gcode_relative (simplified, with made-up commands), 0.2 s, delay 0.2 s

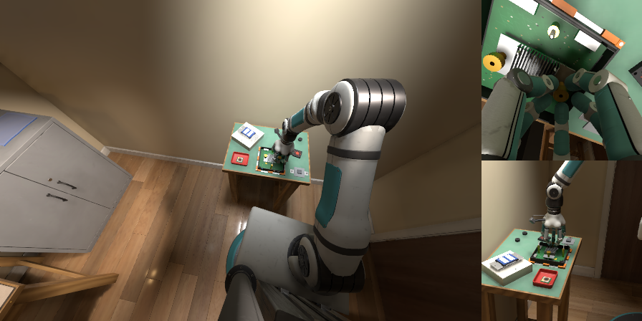R 538 146 55, 0 0 -100, -28 -96 0, 24, tips 0 -20 146, 19 -7 147, 12 16 147, -12 16 147, -19 -7 147. Camera 7 209 834, 48 16 -86, 31 -95 0

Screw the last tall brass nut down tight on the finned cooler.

G91 G1 X0.3 Y-0.4 Z0.0 A-0.1 B-0.2 C22.7 S23.7
